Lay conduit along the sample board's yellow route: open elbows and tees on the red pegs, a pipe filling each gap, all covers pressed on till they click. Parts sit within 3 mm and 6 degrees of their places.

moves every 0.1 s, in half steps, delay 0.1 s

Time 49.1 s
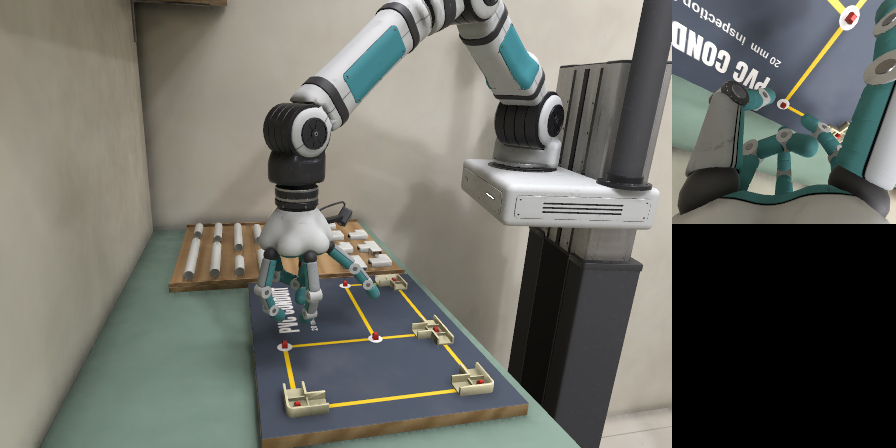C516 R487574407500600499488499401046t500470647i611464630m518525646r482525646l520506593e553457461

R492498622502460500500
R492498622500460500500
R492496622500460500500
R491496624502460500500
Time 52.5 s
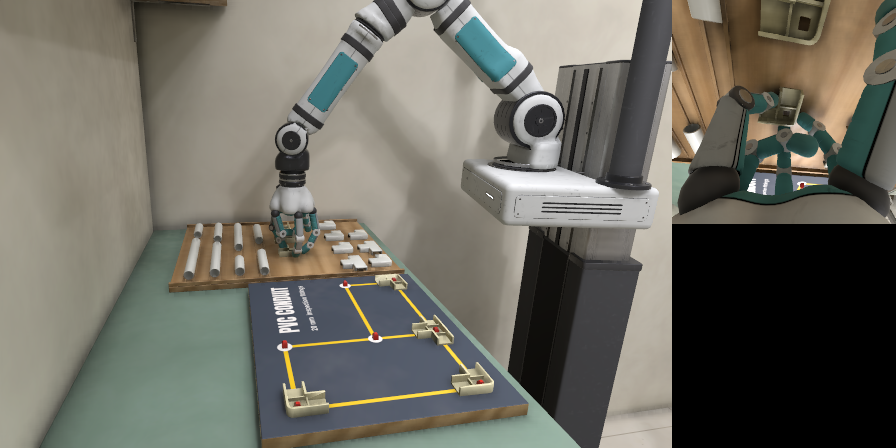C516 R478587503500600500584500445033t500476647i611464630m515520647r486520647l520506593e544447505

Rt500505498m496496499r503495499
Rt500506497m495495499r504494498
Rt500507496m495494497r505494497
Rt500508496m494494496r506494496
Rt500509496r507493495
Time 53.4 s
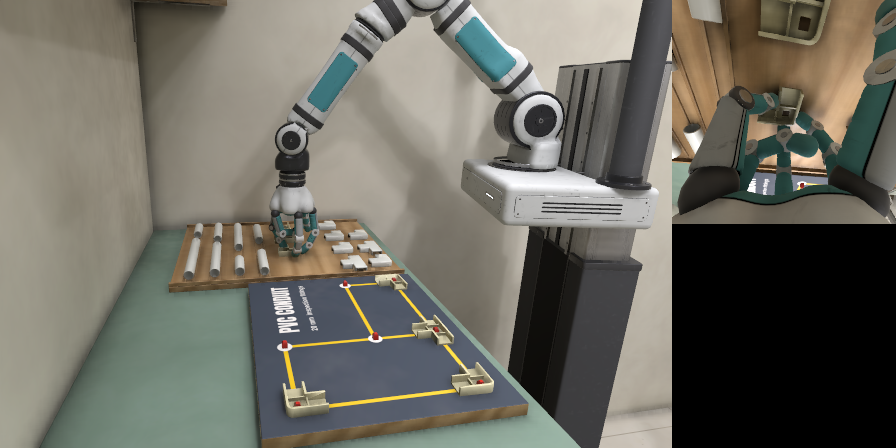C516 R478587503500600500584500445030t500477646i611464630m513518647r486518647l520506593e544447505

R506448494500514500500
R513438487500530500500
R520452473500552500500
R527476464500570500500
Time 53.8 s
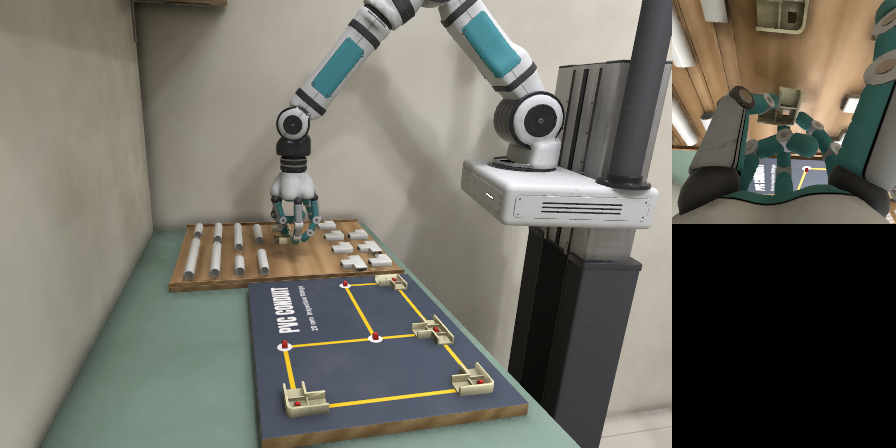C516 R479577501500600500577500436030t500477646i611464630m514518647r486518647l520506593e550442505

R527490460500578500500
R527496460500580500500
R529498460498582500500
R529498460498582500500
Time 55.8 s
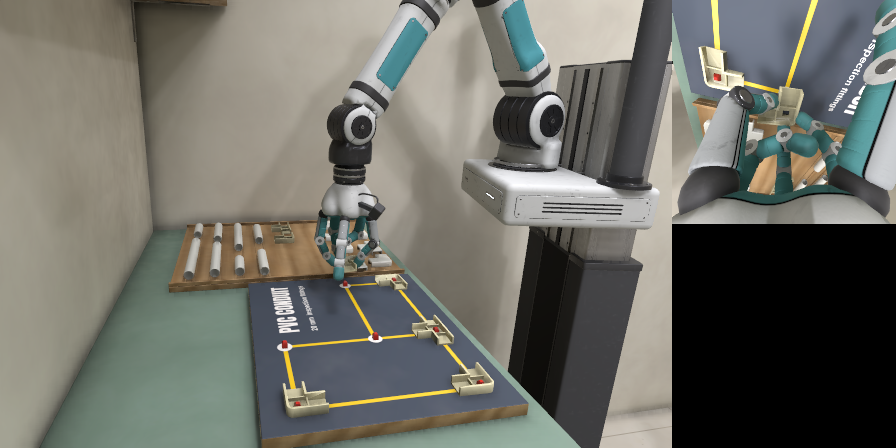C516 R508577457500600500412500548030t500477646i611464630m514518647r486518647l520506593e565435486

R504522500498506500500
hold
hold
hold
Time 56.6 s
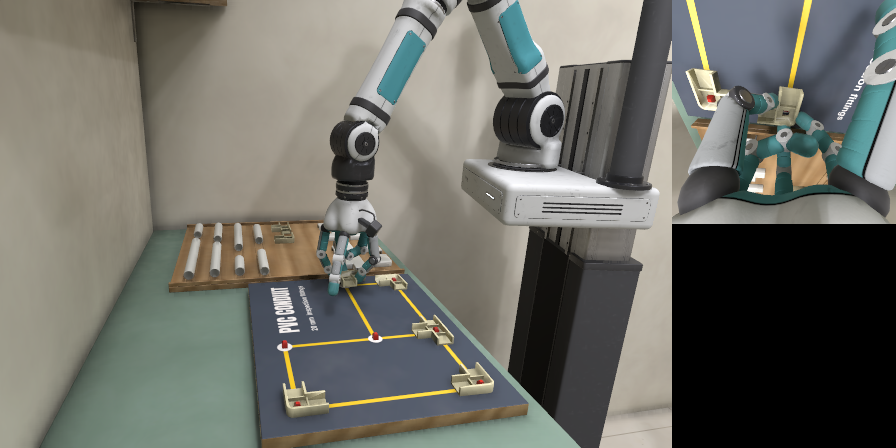C516 R508583456499600500416499554030t500477646i611464630m514518647r486518647l520506593e562437484

R502508502
R502506502
R502504502
hold
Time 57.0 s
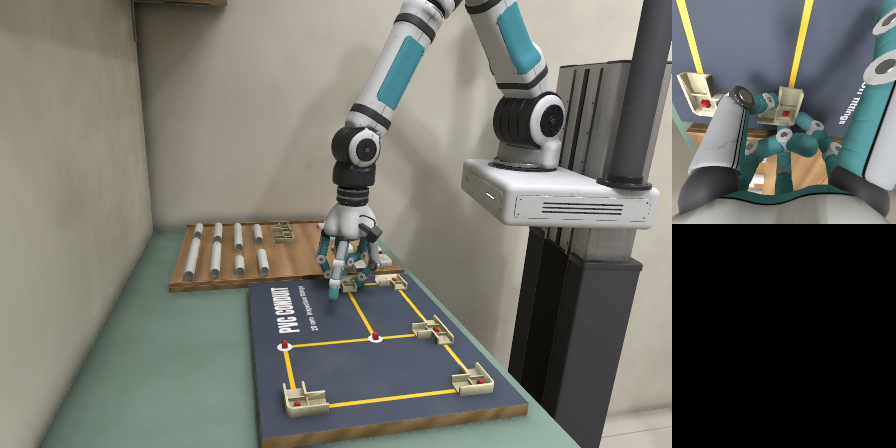C516 R508585456498600499416499554030t500477646i611464630m514518647r486518647l520506593e561438483

hold
hold
Rt500490500m505507500r495507500
Rt500486499m505506499r495506499
Rt500487498m504506499r495506499
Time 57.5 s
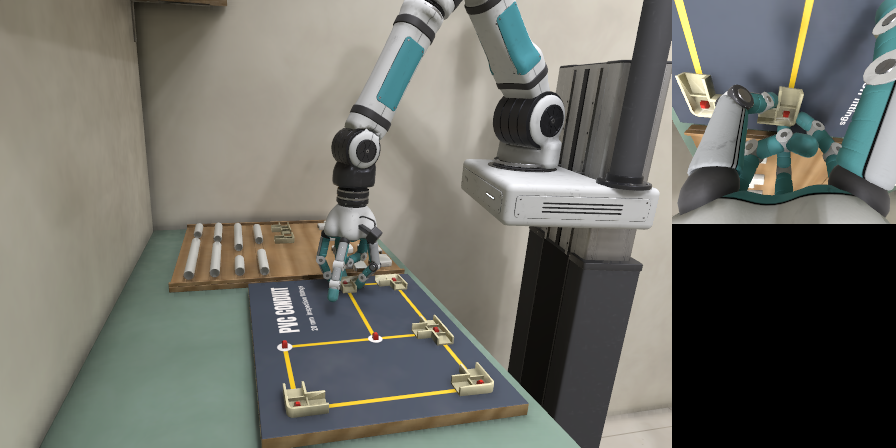C516 R508586456498600499416499554040t500470646i611464630m516522647r484522646l520506593e560438483

Rt500494500m503505500r497505500
Rt500502501m501502501r499502501
Rt500505502m500500501r500500501
Rt500505501
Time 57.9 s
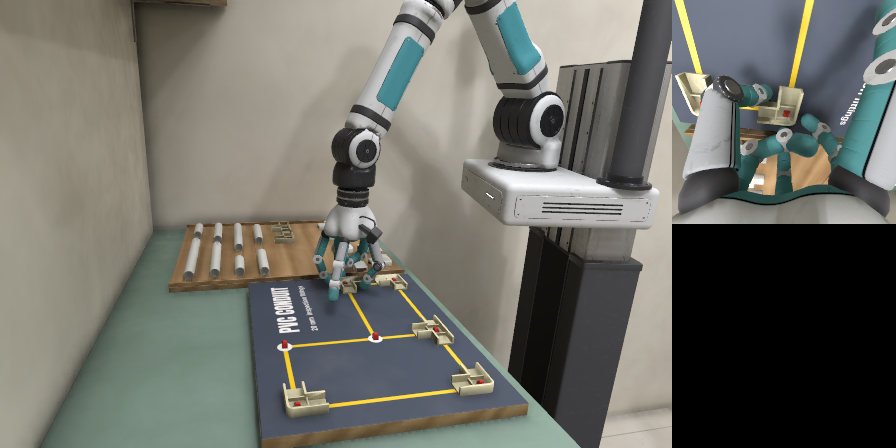C516 R508586456498600499416499554049t500465646i611464630m519526647r481526646l520506593e560438483

hold
hold
hold
R502484502
R502468504502498500500
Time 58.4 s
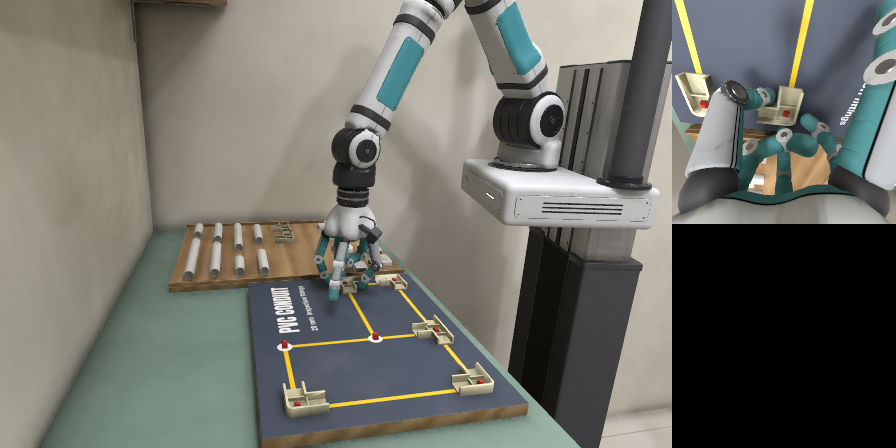C516 R508586456498600499416499554045t500469647i611464630m518525647r482525647l520506593e560438483

R497454514502486500500
R490448525500470500500
R481460543500448500500
R474478558502430500500
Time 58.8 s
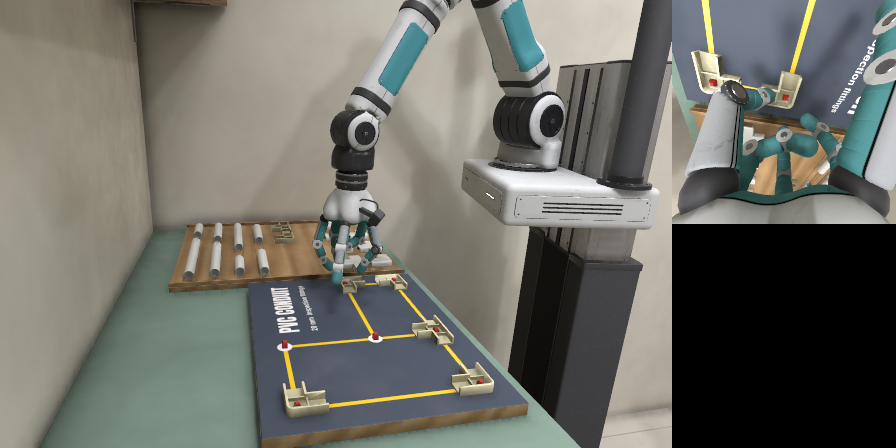C516 R507577459498600499410498544045t500469647i611464630m518525647r482525647l520506593e566434487

R469490564502422500500
R469496564502418500500
R469498564502418500500
R472498562502420500500
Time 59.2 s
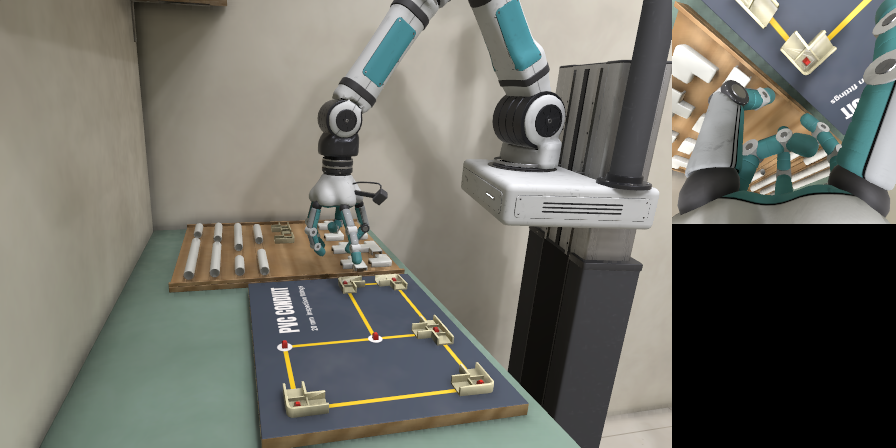C516 R500574472498600499401498488045t500469647i611464630m518525647r482525647l520506593e564434493

R471500564504420500500
R471500564504420502500
R471498564502420500500
R471498564502418500500
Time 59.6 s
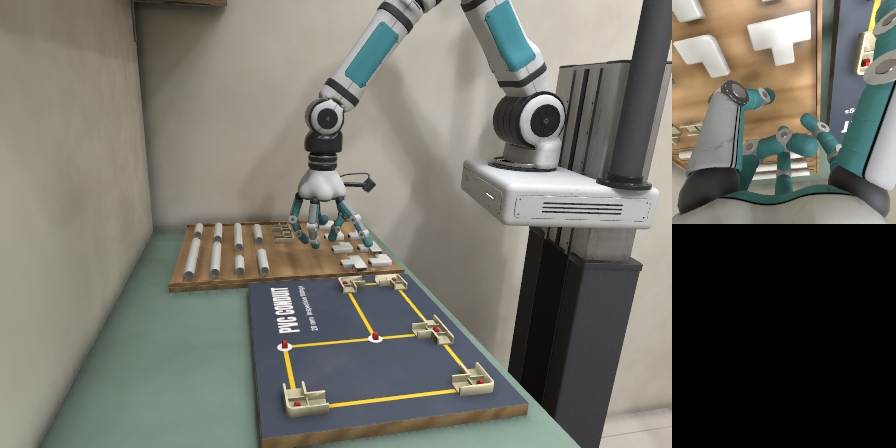C516 R493574486499600499426499433045t500469647i611464630m518525647r482525647l520506593e561435498

R470498562502418500500
R472498562502420500500
R471498564502420500500
R471498564500420500500
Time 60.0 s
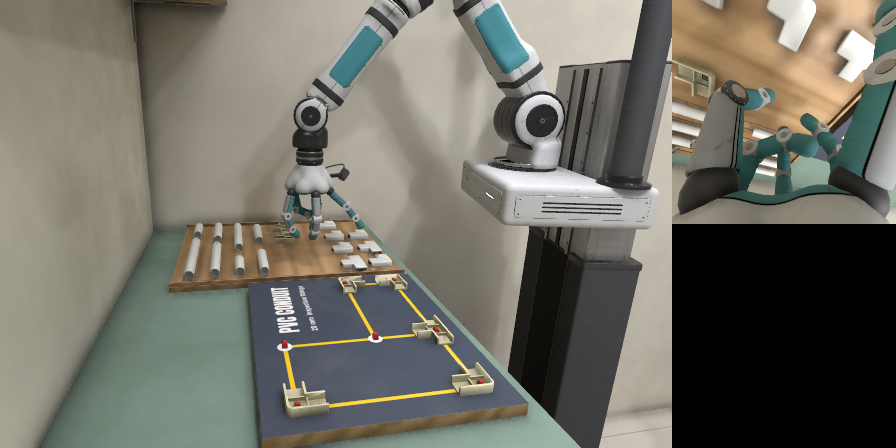C516 R486574499499600500479499402045t500469647i611464630m518525647r482525647l520506593e557437504

R471498564500420500500
R471498564502420502500
R472498562502420502500
R472500560502422500500
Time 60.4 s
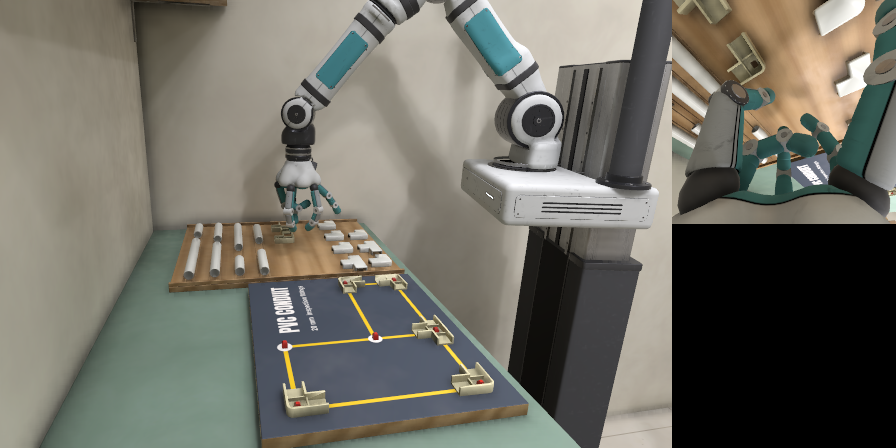C516 R479574513500600499539500408045t500469647i611464630m518525647r482525647l520506593e552440510

R476508552500432500500
R483516541500448500500
R490526527502468502500
R495532514502484502500
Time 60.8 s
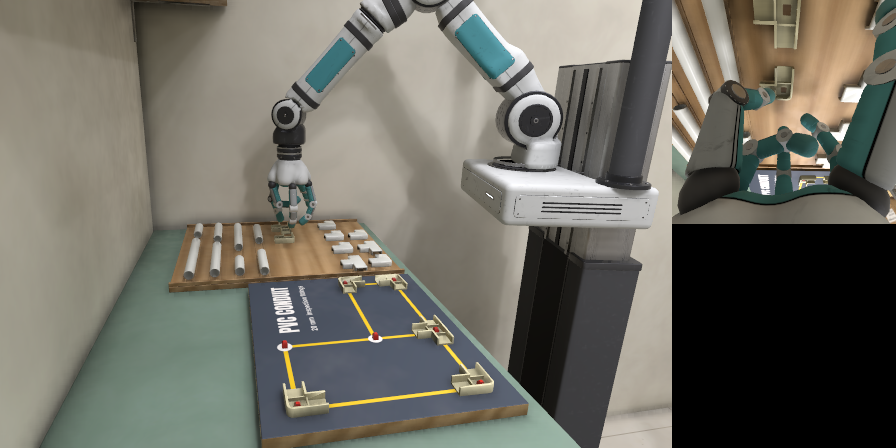C516 R474576525500600499579499439045t500469647i611464630m518525647r482525647l520506593e548444515

R500520504500494500500
hold
hold
hold
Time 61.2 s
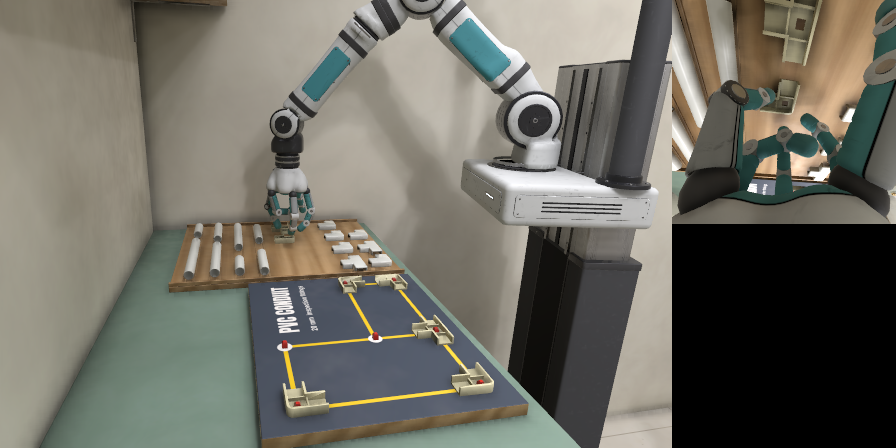C516 R473581526500600500584500445045t500469647i611464630m518525647r482525647l520506593e545447516

hold
R500500500
hold
hold
hold
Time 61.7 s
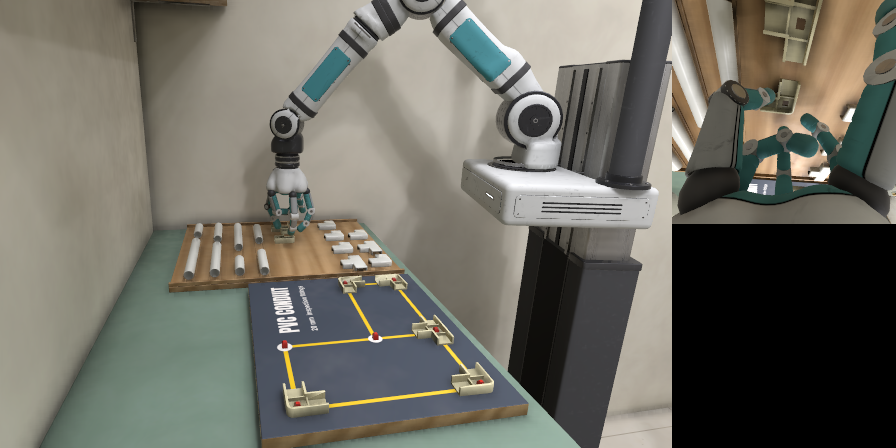C516 R473581526500600500584500445045t500469647i611464630m518525647r482525647l520506593e545447516

R502510500
R502520500
R502524500
R502520502
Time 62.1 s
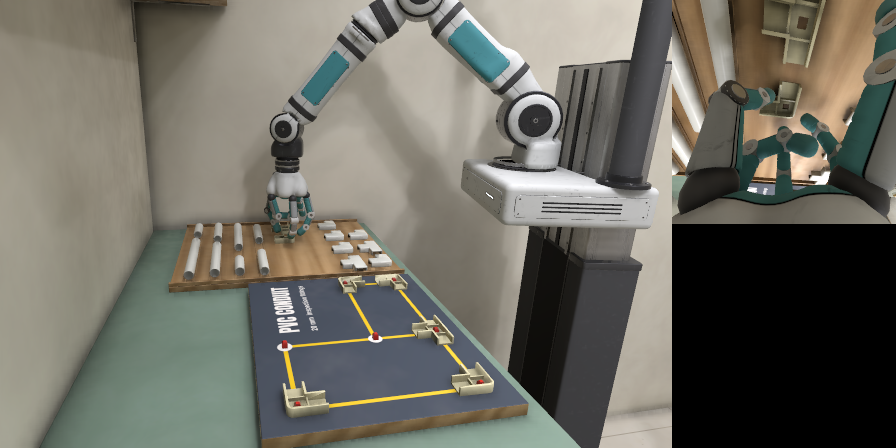C516 R473585526500600500584500445045t500469647i611464630m518525647r482525647l520506593e543449516

R502514502
R502508500
hold
hold
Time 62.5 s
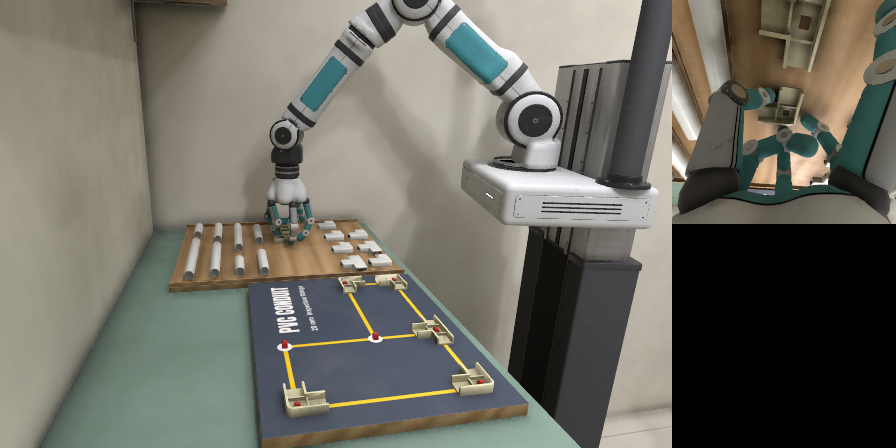C516 R472587526500600500584500445045t500469647i611464630m518525647r482525647l520506593e542450516

R502498502
hold
hold
hold
Rt500508500m495493500r505493500
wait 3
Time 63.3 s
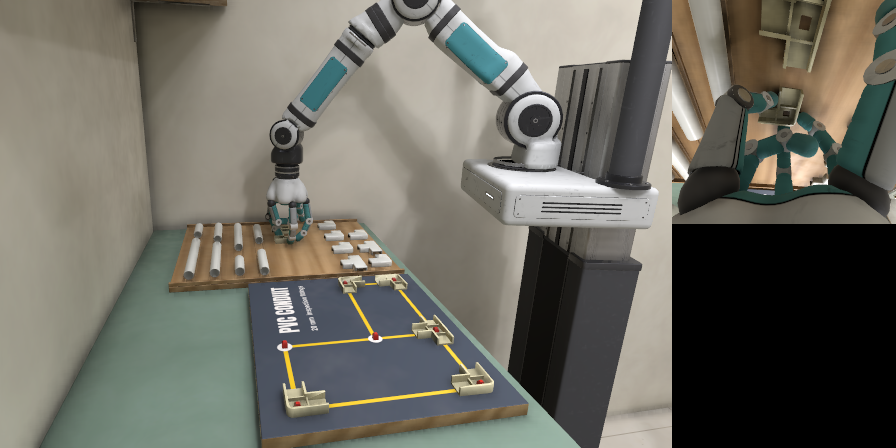C516 R472587526500600500584500445033t500476647i611464630m515520648r485520647l520506593e542450516

Rt500504499m498497498r503498499
Rt500505498m497496497r504497498
Rt500507497m496495496r505496497
Rt500507497m495494496r505495497
Rt500508497m494493496r505494496
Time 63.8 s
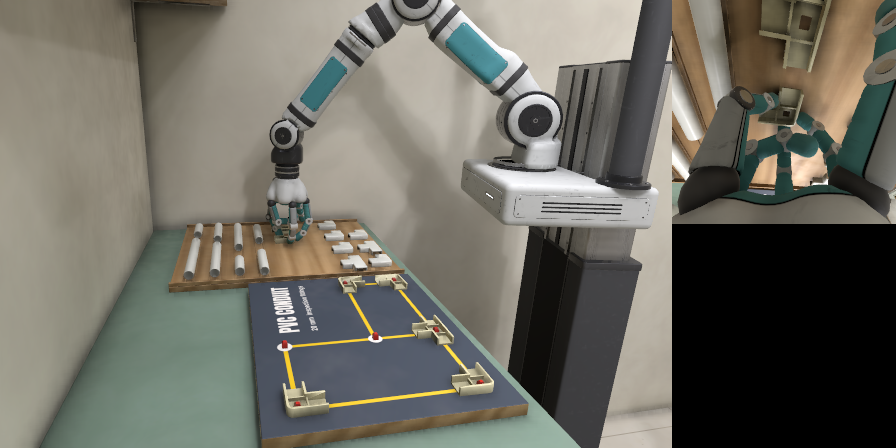C516 R472587526500600500584500445031t500477647i611464630m514519647r486519647l520506593e542450516

Rm493493496r506493496
hold
hold
R502486500
